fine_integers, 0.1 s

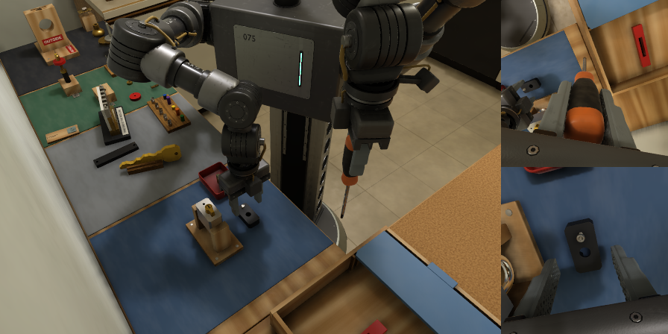R 426 67 959, 0 0 -100, -89 45 0, 56. L 470 302 1250, 0 0 -100, 89 46 0, 29. Base. Camera 920 370 1689, -60 -35 -72, -46 89 -4
42586,6736,95905,-16407,26776,-10,5585,47015,30229,125003,16341,26808,47,2895,0,0,0

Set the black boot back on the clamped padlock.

42601,6753,95389,-16403,26773,-10,5585,46979,30237,125042,16339,26807,53,17,-4,0,2
